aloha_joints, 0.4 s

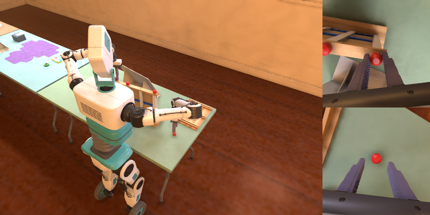R joints 94 50 -122 105 84 -61 -53, 423 -263 76, 0 0 -100, -95 -33 0, 53. L joints 109 63 -94 111 103 -98 76, 411 297 317, 0 0 -100, -45 89 0, 28. Torso joints 394. Base. Camera -609 -839 1334, 62 42 -66, 57 -82 1
[1.895, 1.093, -1.644, 1.936, 1.790, -1.719, 1.322, 0.22, 1.637, 0.878, -2.135, 1.841, 1.470, -1.068, -0.928, 0.41, 0.394, 0.000, 0.000, 0.000]

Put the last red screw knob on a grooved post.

[1.890, 1.094, -1.646, 1.938, 1.786, -1.714, 1.324, 0.00, 1.637, 0.878, -2.135, 1.841, 1.470, -1.068, -0.928, 0.41, 0.394, 0.000, 0.000, 0.000]
